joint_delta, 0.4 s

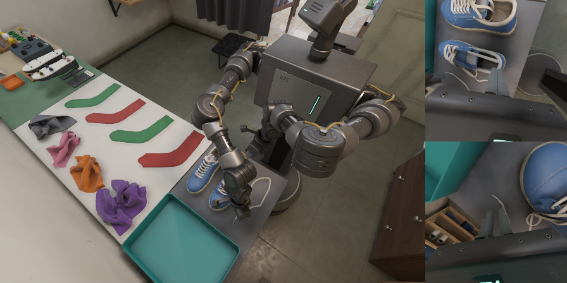R joints 94 -7 -113 71 -60 8 18, 557 64 63, 7 15 -99, -45 -88 -17, 14. L joints 106 -10 -104 130 -70 -19 143, 347 -51 140, 27 -24 -93, -96 -8 -26, 0. Torso joints 719. Base. Camera 767 147 920, -41 -39 -83, -65 76 -4

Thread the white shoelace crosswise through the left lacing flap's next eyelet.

R478399449324425593507500 L500500500499500500499501 B500500500
